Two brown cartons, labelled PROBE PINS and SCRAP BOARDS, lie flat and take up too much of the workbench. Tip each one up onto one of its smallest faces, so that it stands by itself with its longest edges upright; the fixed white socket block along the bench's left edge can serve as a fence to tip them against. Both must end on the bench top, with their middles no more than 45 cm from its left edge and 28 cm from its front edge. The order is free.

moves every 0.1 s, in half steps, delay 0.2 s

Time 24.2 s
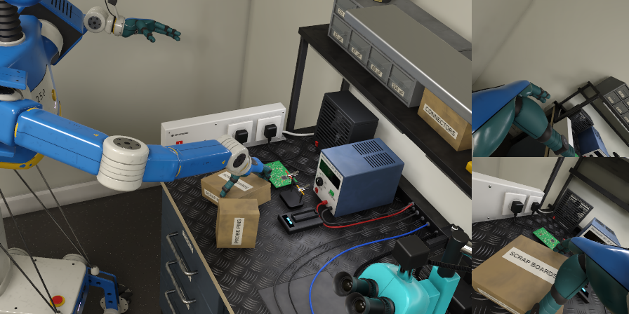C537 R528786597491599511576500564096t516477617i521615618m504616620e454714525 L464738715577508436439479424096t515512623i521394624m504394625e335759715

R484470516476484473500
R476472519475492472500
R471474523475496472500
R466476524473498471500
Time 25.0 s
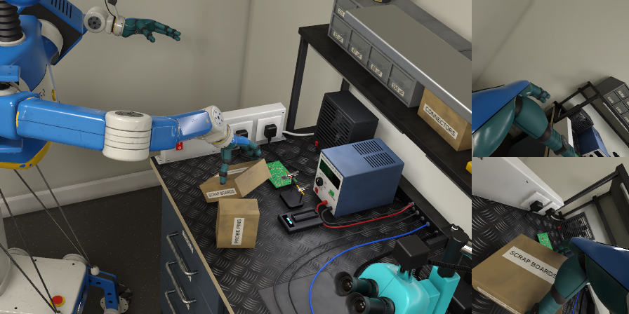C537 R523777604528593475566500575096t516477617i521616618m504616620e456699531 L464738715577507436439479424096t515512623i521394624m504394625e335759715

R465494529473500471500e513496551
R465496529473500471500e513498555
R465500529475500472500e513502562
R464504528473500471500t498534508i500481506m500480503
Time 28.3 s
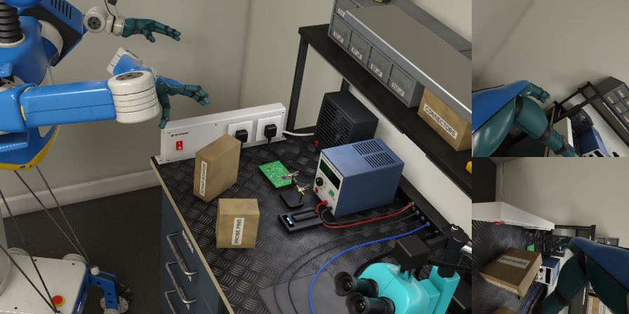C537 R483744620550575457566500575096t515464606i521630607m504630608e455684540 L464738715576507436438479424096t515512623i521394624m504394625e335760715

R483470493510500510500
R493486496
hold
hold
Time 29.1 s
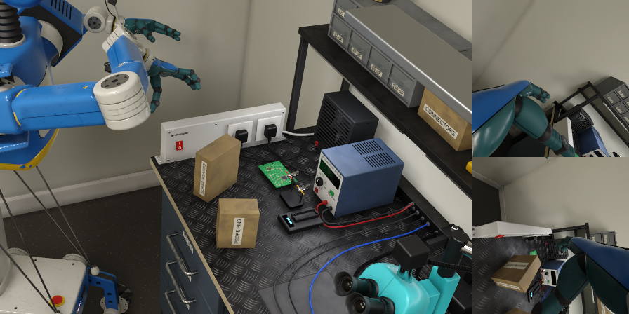C537 R478735618541584465565500576096t515464606i521630607m504630608e453682534 L464738715576507436438479424096t515512623i521394624m504394625e335760715

hold
hold
hold
hold
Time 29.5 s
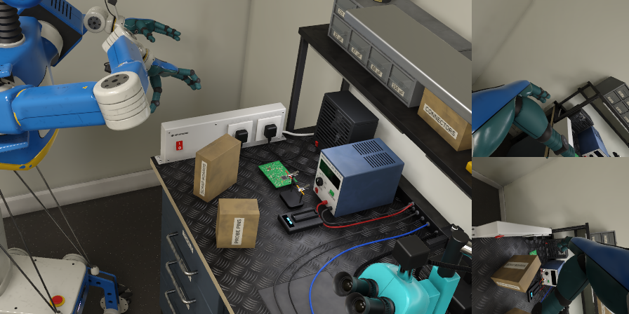C537 R478735618541584465566500576096t515464606i521630607m504630608e453682534 L464738715576507436438479424096t515512623i521394624m504394625e335760715

hold
hold
hold
hold
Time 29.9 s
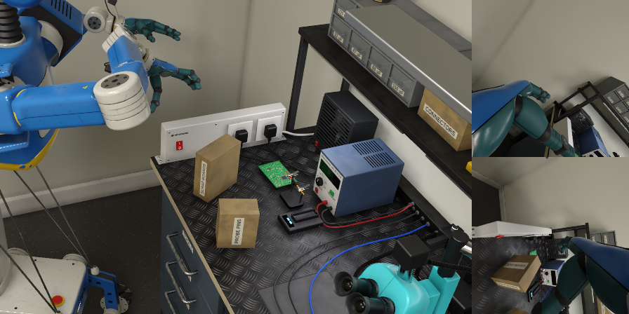C537 R478735618541584465566500576096t515464606i521630607m504630608e453682534 L464738715576507436438479424096t515512623i521394624m504394625e335760715

done
